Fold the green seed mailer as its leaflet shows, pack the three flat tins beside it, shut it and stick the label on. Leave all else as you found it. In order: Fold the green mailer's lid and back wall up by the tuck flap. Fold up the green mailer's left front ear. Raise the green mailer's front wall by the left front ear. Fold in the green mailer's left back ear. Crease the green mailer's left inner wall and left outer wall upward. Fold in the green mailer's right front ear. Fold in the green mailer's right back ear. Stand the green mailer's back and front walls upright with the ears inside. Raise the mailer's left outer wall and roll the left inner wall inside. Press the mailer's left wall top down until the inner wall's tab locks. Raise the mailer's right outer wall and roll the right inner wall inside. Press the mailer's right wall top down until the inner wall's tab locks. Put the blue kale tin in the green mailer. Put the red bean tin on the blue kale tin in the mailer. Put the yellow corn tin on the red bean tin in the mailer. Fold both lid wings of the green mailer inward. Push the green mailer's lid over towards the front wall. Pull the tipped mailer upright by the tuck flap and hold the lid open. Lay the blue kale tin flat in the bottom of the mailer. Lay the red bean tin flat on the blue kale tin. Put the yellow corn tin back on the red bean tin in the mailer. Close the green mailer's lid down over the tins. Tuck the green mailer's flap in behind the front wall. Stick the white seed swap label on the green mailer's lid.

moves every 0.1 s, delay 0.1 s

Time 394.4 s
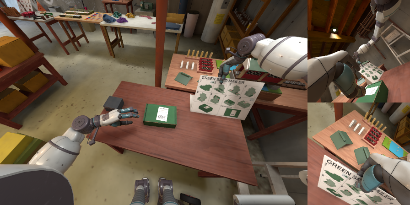C553 R618625393491589455518546587000t521547653i529563655m507564653e654553286 L467636322577558525444581482060t521482653i530402655m506402654e365626205 E500554

R496493501500501500500
R491493502500502500500
R486497502500502500500
R483499502500502500500
R484501502499502499500
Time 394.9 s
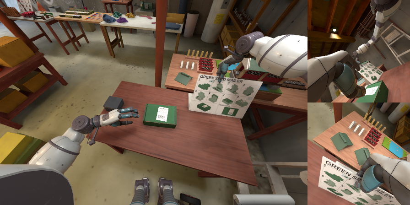C553 R613623394489589456520546587000t521547653i529563655m507565653e654553287 L467636322577558525444581482060t521482653i530402655m506402654e365626205 E500554

R490503502
R496506501
R500504500
hold
hold
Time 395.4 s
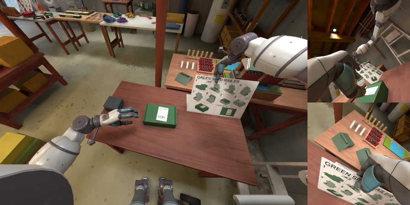C553 R610625394490589455522546586000t520547653i529563655m507565653e652554289 L467636322577558525444581482060t521482653i530402655m506402654e365626205 E500554

hold
R500501500t504527489i500481491m500494497
Rt501509497i500493497m500498499
Rt500499500i501500500m500501500
Ri501501500
Rt501500500i500501500
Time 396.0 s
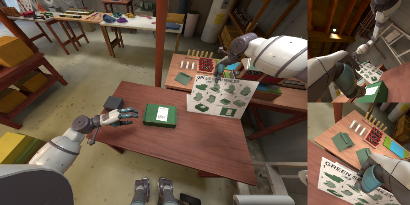C553 R610625394490589455522546586000t520545653i529564655m507566654e652554289 L467636322577558525444581482060t521482653i530402655m506402654e365626205 E500554

Rt501500500m500501500
Rt501498500i500503500m500503500
Rt501494499i500511500m500508500
Rt501490499i501514499m500511500
Rt501489500i501514500m500512501
Rt500489501i501512500m499512501
